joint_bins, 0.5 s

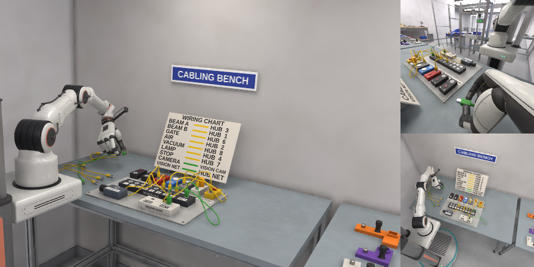R joints -23 67 45 -150 -139 68, 661 105 81, 17 -48 -86, -94 -35 1, 2, tips 25 49 154, 26 82 157, 9 62 94, -15 59 83, -31 58 76. Torso joints 573. Base. Camera -856 -1197 671, 85 47 -22, 50 -87 6

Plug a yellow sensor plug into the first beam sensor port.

128 126 132 127 130 127 0 128 128 128 128 128 128 128 128 128 128 128 128 128 128 128 128 209 126 128
